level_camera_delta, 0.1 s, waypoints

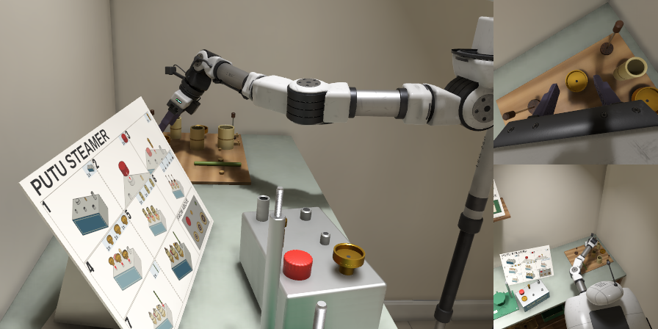R -214 386 1267, -54 83 13, 22 -1 98, 66. Camera 473, 2 37 93, 100 -6 0

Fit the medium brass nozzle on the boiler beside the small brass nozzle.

R490528501500500500500
